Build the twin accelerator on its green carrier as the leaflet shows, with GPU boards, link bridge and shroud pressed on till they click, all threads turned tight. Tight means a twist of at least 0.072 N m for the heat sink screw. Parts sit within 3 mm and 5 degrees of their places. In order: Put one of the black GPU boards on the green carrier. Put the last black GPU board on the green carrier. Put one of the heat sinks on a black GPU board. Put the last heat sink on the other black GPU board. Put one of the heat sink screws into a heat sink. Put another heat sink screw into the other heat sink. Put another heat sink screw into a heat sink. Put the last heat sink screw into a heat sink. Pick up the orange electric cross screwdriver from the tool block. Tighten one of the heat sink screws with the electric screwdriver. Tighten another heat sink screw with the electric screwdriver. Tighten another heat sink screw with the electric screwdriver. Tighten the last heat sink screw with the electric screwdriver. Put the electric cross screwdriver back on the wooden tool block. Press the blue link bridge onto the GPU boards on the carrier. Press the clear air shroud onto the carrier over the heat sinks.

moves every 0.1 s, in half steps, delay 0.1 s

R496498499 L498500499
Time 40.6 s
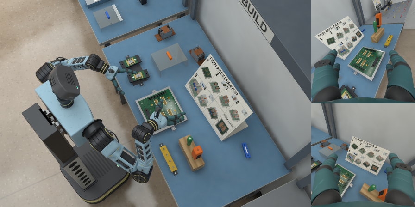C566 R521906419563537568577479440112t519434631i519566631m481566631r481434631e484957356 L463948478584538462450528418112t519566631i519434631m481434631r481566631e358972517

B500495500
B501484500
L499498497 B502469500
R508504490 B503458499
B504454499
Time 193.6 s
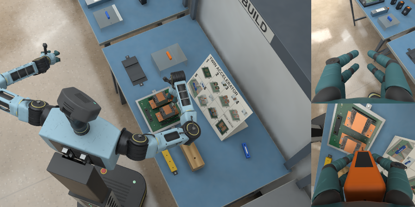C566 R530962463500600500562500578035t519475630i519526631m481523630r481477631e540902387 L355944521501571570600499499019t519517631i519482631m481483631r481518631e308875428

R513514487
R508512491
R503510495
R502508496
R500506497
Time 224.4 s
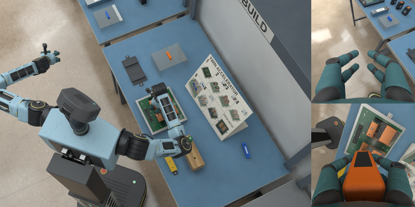C566 R506967450500600502563499578034t518474630i519525630m481523630r481477630e530921376 L355944521501571570600499499019t519517631i519482631m481483631r481518631e308875429

hold
hold
hold
R500502497500496500500e508492501
R500498497500488500500e518482503
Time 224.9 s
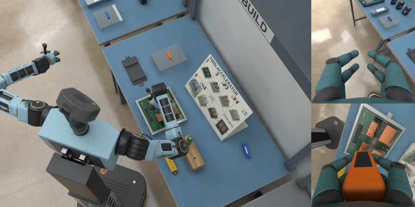C566 R506967450500600502562498578034t518474630i519525630m481523630r481477630e527924376 L355944521501571570600499499019t519517631i519482631m481483631r481518631e308876429

R500494497
R502488496
R501478494501506502500e514484502
R502468486500516500500e522478498
R503458462500518500500e533470481
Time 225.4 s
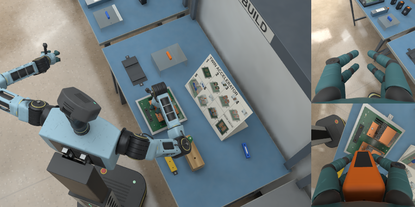C566 R506964449500600502561499579034t519474630i519525630m481522630r481477630e530921376 L355944521501571570600499499019t519517631i519482631m481483631r481518631e308875428

R508450433500518500500e548456454
R511446399501516502500e556446422
R516446372500518500500e557432395
R519446357498520501500
R526448356498520501500
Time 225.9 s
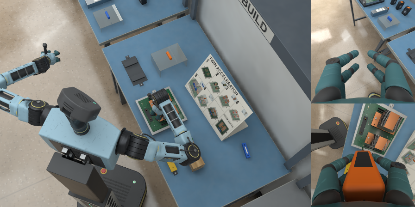C566 R509954430500600503571498570034t519474630i519525630m481522630r481477630e541909359 L355944521501571570600499499019t519517631i519482631m481483631r481518631e308875428

R541456381497518500500
R554464411496516501500
R566470432496514501500e512230467
R579472429497516502500e471228480
R598474414498520501500
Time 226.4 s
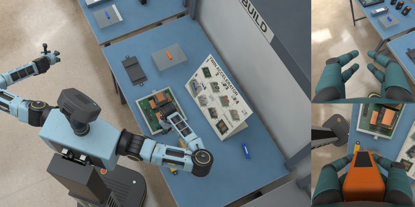C566 R520947410500600502579499562034t519474630i519525630m481522630r481477630e548863345 L355944521501571570600499499019t519517631i519482631m481483631r481518631e308875429

R605480391500524500500
R603486379502526499500
R611494389502526499500
R624502412500524497500
R623518436499520498500
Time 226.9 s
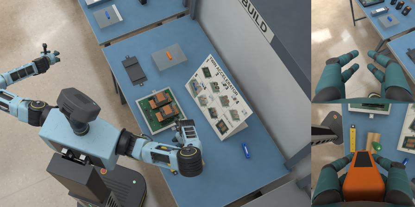C566 R542946389500600503588499547034t519474630i519525630m481522630r481477630e533836335 L355944520501571571600499499019t519517631i519482631m481483631r481518631e308875429

R609536454499514498500i501453469m501457472r501543473
R573550470499510498500i501453469m501457472r501543473
R539558482i501453469m501457472r501543473
R513544490i501453469m501457472r501543473
Ri501453469m501457472r501543473
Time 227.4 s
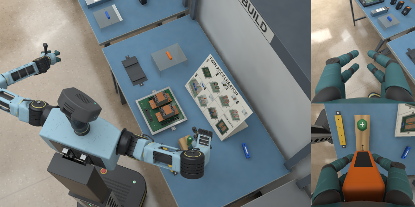C566 R557955383500600502591499540034t519474630i519525630m481522630r481477630e537842335 L355944521501571570600500499019t519517631i519482631m481483631r481518631e308875429

Ri501453469m501457472r501543473
Ri501453469m501457472r501543473
Ri501453469m501457473r501543474
Ri501453469m501457473r501543474
Ri501453469m501457472r501543473
Ri501453469m501457472r501543473
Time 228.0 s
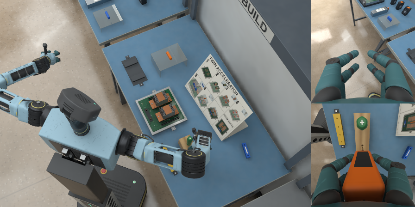C566 R557956383501600502591499541034t519474630i519525630m481522630r481477630e538843336 L355944521501571570600500499019t519517631i519482631m481483631r481518631e308875429

Ri501453469m501457472r501543473
Ri501453469m501457473r501543474
Ri501453469m501457473r501543474
Ri501453469m501457472r501543473
Ri501453469m501457472r501543473
Ri501453469m501457472r501543473
R497498500i501453469m501457473r501543474
Ri501453469m501457473r501543474
Ri501453469m501457472r501543473
R497496500i501453469m501457472r501543473
Ri501453469m501457472r501543473
Ri501453469m501457473r501543474
Ri501453469m501457473r501543474
Ri501453469m501457472r501543473
Ri501453469m501457472r501543473
Ri501453469m501457472r501543473
Ri501453469m501457473r501543474
Ri501453469m501457473r501543474
Ri501453469m501457473r501543474
Ri501453469m501457472r501543473
Ri501453469m501457472r501543473
R499498498i501453469m501457473r501543474
R497510500500498500500i501453469m501457473r501543474
R497524500i501453469m501457473r501543474
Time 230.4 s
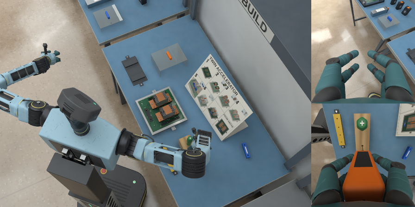C566 R557956383501600502591499541034t519474630i519525630m481522630r481477630e538843336 L355944521501571570600500499019t519517631i519482631m481483631r481518631e308875429

R496532498500496500500i501453469m501457472r501543473
R498534497i501453469m501457472r501543473
R498540497i501453469m501457473r501543474
R499548498i501453469m501457473r501543474
R497558500i501453469m501457472r501543473
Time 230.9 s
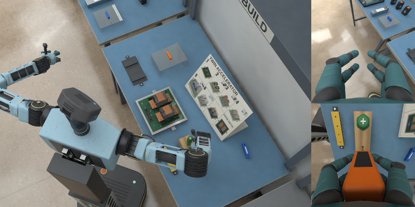C566 R557963383500600502591499542034t519474630i519525630m481522630r481477630e541848337 L355944521501571570600499499019t519517631i519482631m481483631r481518631e308875429

R499564498i501453469m501457472r501543473
R499558498i501453469m501457473r501543474
R498546497i501453469m501457473r501543474
R498526497i501453469m501457473r501543474
Ri501453469m501457472r501543473
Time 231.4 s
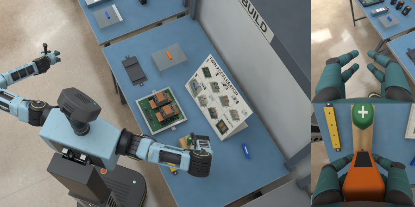C566 R557976384500600502591499542034t519474630i519525630m481522630r481477630e546859340 L355944521501571570600500499019t519517631i519482631m481483631r481518631e308875429

Ri501453469m501457472r501543473
Ri501453469m501457473r501543474
Ri501453469m501457473r501543474
Ri501453469m501457473r501543474
R499500498t500519494i501470488m501473489r501527489
Rt500502499i500497499m500497499r500503499
Rt500498500i500502500m500502500r500498500
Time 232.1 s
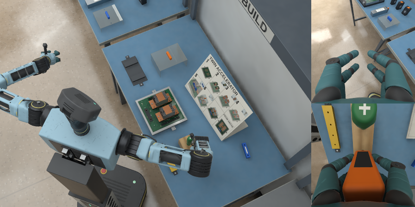C566 R557977383501600502591499542036t519474630i519526630m481523631r481476631e546859340 L355944521501571570600499499019t519517631i519482631m481483631r481518631e308875429

Rt500496500i500504500m500504500r500497500
Rt500491500i500508500m500511500r500490500
Rt500490501i500509500m500512500r500488500
Rt500495500i500507500m500509500r500491500
Rt500499500i500503500r500496500
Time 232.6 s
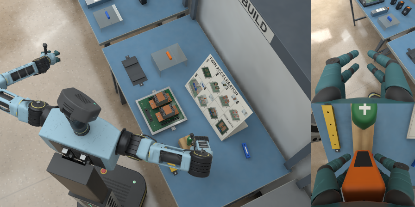C566 R557977383501600502591499542056t519463631i519535630m481535631r481465631e546859340 L355944521501571570600499499019t519517631i519482631m481483631r481518631e308875429

Rt500501500m500501500
Ri500500501
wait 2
R500490497t500489500i500511500m500511500r500489500
R500478497t500477501i500523500m500523501r500477501
R499456498t500477500i500523499m500523500r500477500
R499434498
